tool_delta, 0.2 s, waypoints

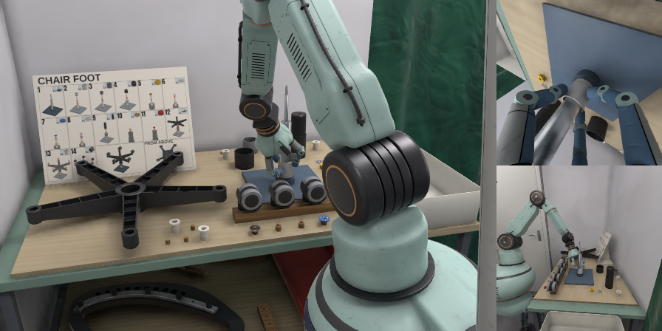R 86 501 1145, 29 85 45, -96 26 12, 38, tips 0 -29 147, 18 12 144, -27 17 147. Base. Camera 581, -1 40 92, 100 2 0

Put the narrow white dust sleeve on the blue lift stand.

R500500499500500499516t500490500i512506502m491504500 B501500500
